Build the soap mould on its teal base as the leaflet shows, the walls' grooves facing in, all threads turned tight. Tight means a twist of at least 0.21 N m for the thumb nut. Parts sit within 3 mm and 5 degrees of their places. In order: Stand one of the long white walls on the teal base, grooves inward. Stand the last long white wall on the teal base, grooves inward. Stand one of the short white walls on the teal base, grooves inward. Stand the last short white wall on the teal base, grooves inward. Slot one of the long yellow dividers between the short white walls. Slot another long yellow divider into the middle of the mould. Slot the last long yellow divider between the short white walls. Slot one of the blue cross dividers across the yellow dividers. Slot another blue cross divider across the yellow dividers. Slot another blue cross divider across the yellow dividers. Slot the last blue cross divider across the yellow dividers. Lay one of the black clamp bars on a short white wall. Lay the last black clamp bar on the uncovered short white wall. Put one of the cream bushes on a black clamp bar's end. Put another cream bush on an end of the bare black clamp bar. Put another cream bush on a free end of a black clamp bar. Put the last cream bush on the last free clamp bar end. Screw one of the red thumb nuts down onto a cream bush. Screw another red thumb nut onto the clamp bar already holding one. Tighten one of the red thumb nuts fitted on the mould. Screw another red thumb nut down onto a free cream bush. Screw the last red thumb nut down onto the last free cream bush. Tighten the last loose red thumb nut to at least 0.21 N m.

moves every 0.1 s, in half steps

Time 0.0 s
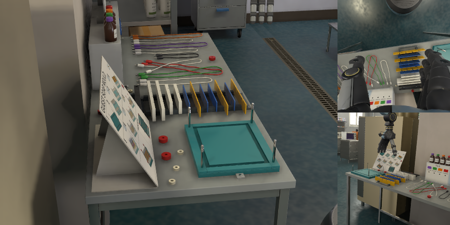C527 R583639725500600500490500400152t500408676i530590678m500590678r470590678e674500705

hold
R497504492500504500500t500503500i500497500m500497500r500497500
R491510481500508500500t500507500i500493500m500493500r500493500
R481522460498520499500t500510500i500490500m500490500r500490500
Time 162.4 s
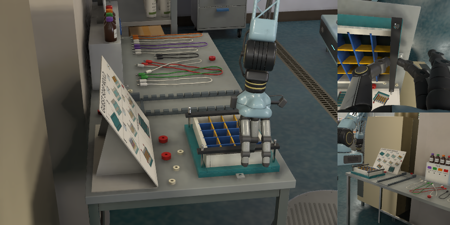C527 R552698574491599494512495401013t500480675i530597676m500517677r470594676e583533637

R491520500
R491516500
R492510498
hold
R492508498
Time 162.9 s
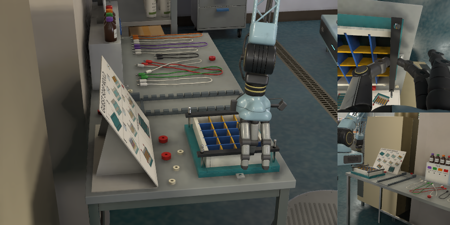C527 R552700574491599494512495401013t500480675i530597676m500516677r470594676e582535636

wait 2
Rt500511496m500482493
R491506500t500499500m500499500
R491504500m500501500
hold
R498500499t500499500
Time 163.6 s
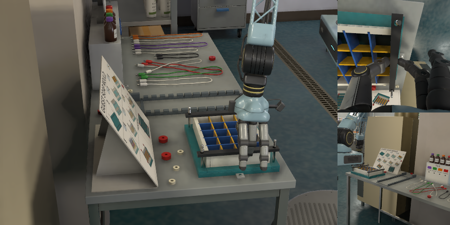C527 R551701574491599494512495401017t500478675i530597676m500519678r470594676e582535636

R502496501i500502499m500500499r500502499
R500496500t500495500i500503498m500504500r500504498
R500494500t500491500i500515491m500509500r500516492
R500480500i500519488m500509500r500520489
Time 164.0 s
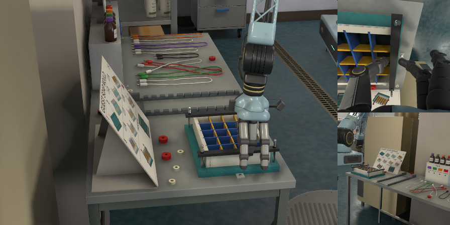C527 R551700573491599494512495401029t500473675i530605671m500524678r470604671e582535636

R499462502t500496500m500505500r500516490
R488432503i500514490r500514490
R471414504i500509493r500511492
R446424503i500507494
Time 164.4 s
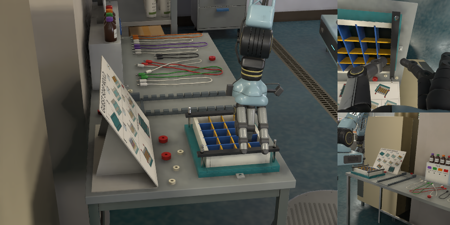C527 R547686574491599494512495401034t500470675i530623659m500528678r470622659e585528643

R430452503r500504497
R437480503
R455494501i500503497
R480498500
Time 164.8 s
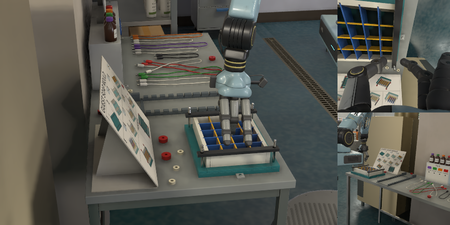C527 R537682574492599494512495401034t500470675i530622660m500528678r470624658e581529649

R493498501502500501500r500501499
R499500502
hold
Rr500502498
Rt500497502m500503502
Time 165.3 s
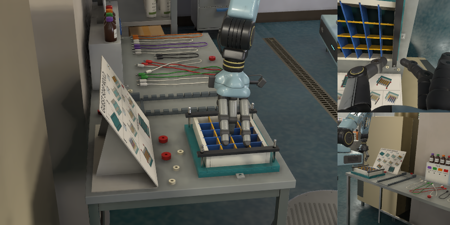C527 R536682574491599495512496401034t500470675i530622660m500528678r470623659e581530648

Rt500483506m500518505
Rt500460506m500539505
Rt500445500m500553500r500503497
Rt500453495m500541496
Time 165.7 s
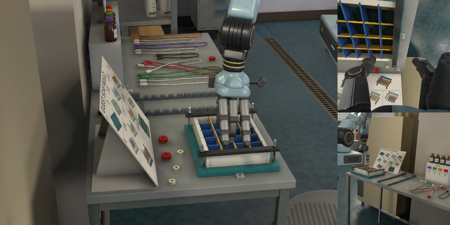C527 R536682574491599495512496401103t500437683i530622660m500564684r470623659e581530648

Rt500471494m500527494
hold
Rt500493497
Rt500497498
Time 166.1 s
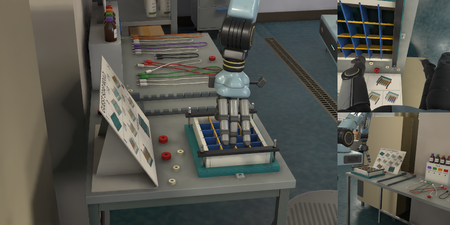C527 R536682574491599495512496401152t500409677i530622659m500590678r470622659e581530648

R495500497t500501499i500503497m500497500r500502498
R481500493499500497500t500506500m500493500
R459500483499498497500t500509500m500490500
R429500471500498496500t500510500i500503497m500490500e455548506
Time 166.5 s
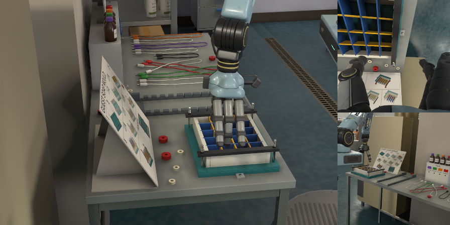C527 R531682572493600494513495401142t500416676i530621660m500581678r470622660e578532649

R406502460500496496500t500510500m500490500e443568500
R385506453501496494500t500508500m500489500e435588492
R382524454501496494500t500507499m500489499e442598468
R392554456500494491500t500506499m500489499e460604435
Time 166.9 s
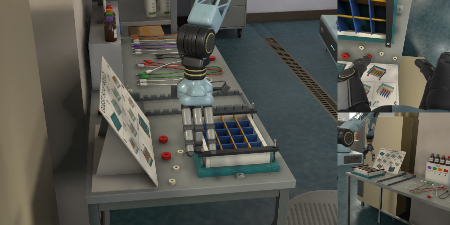C527 R509685563498600495515495401118t500426676i530621661m500568678r470621660e566549647

R416586463501494494500t500506499m500490500e477600416
R440606472499496497500t500507500m500490501e479600431
R466606484t500508500m500489500
R482594496499500502500t500509500m500488500
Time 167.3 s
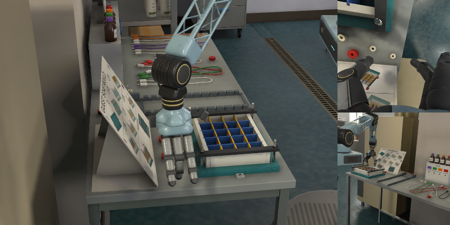C527 R498705558502600495518495402098t500433676i530621661m500555678r470621660e561569634

R492570498t500509500m500489499
R498550499t500509500m500489494
R501528498t500509500m500489489
R502512501t500509500m500489485
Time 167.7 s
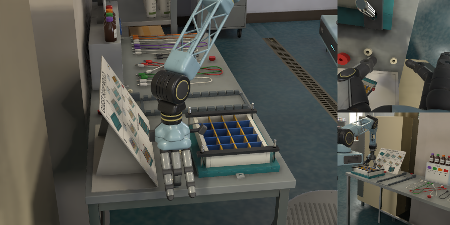C527 R497714558502600495517495402074t500442676i530621661m500540670r470621660e559577632

Rt500509500m500490488
Rt500510496m500490493
Rt500511491m500491497
Rt500512486m500498499
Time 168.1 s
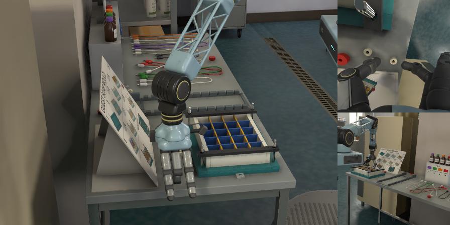C527 R497714558501600495517495402053t500453673i530621661m500529661r470621660e559577631

Rt500511485m500497499
Rt500510490m500498500
Rt500508495
Rt500507499
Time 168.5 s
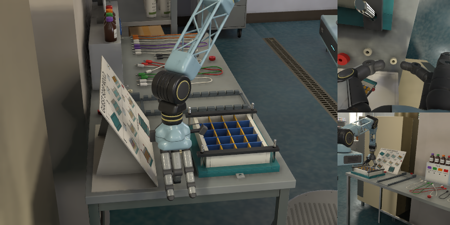C527 R497714558501600495518495402035t500468657i530621661m500526660r470621660e559577632

Rt500501502m500499500
Rt500498502i500502498m500492497r500501499
Rt500503500i500505496m500499500r500504496
R500502500m500501500
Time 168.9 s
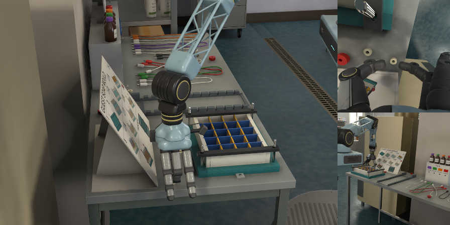C527 R497714558501600495518495402030t500469659i530621660m500522659r470621660e559577632

R498504499
R496504498m500502501
R496504500
R497506501
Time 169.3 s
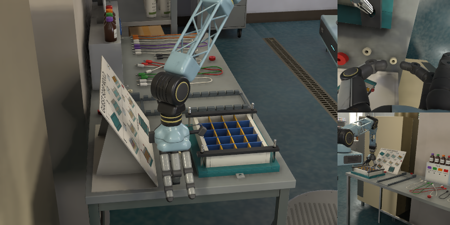C527 R496715558501600495518495402030t500472658i530623658m500525660r470621660e559578631

R499510502499500502500
R500510500
R500510500
R500510500
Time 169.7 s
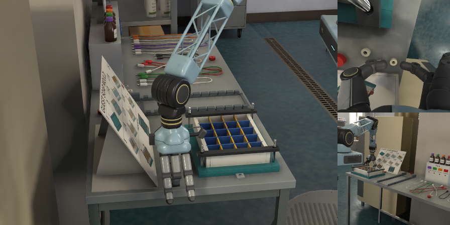C527 R496717558500600495518495402030t500472658i530623658m500525660r470621660e559579631

R502512501
R502510501
R500508500
R499508502
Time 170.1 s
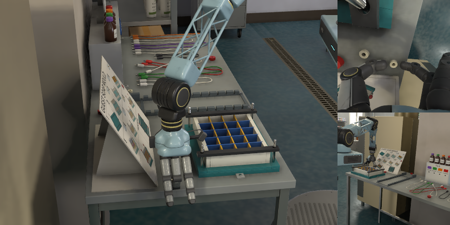C527 R497719558500600495518495402030t500472658i530623658m500525660r470621660e558581631

R500510500
R500498500
Rt500499501
hold
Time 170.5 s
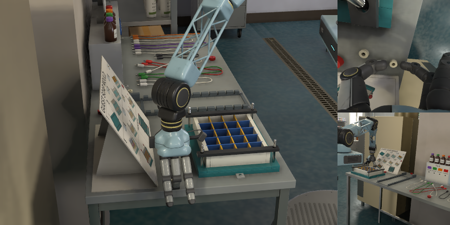C527 R496719558500600495518495402030t500472658i530623658m500525660r470621660e558581630

hold
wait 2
R500496500
hold
R499496502
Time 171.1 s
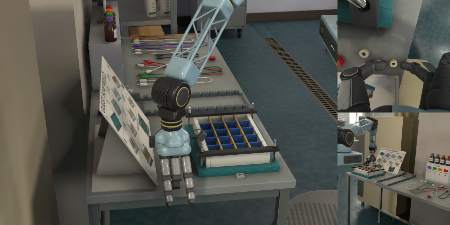C527 R496719558500600495518495402030t500472658i530623658m500525660r470621660e558581631

hold
hold
hold
Rt500502500i500501499m500498500r500504497
Rt500505500m500495500
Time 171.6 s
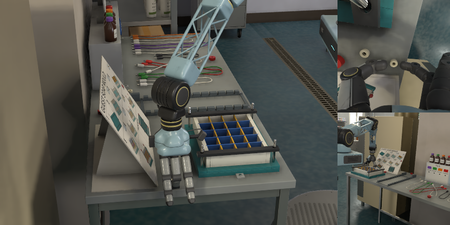C527 R496719558500600495518495402028t500473658i530623659m500525660r470623659e558580631

Rm500495500
Rt500504500i500502498m500495500
Rt500503500m500495500
Rt500503500m500495500
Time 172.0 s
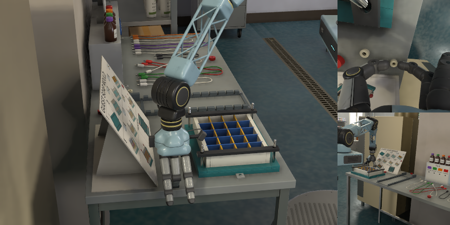C527 R496719558500600495518495402019t500477658i530622659m500519660r470625657e558580631

Rt500503500m500495500
Rt500504500m500495500
Rt500499500m500499500
Rt500501498i500502498m500496497r500498501
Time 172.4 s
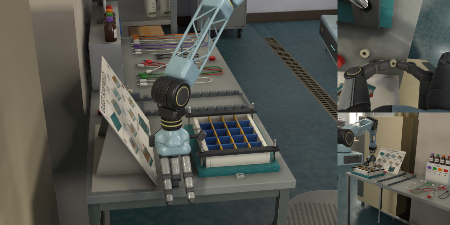C527 R496718558500600495518495402013t500479659i530622660m500516661r470625657e558580631

R500498500t500502498i500499501m500495497r500495505
R502486501t500504498i500497502m500495497r500493506
R502470501i500497502r500493506
R504444502i500497503m500495498r500493505
